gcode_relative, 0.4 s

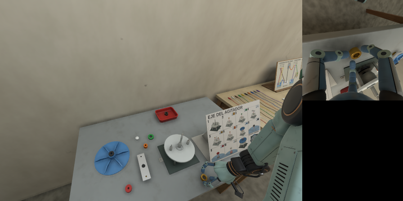R 267 -122 19, 14 43 -89, 25 86 45, 38, tips 0 -18 133, 28 16 147, -28 16 147. Base. Camera 59 200 721, 79 -9 -61, -12 -99 0

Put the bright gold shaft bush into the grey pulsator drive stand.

G91 G1 X0.1 Y0.0 Z-2.8 A0.0 B0.0 C0.0 S36.1
M100 (index) -3.5 -2.0 1.0
M100 (middle) 3.5 -2.0 1.0
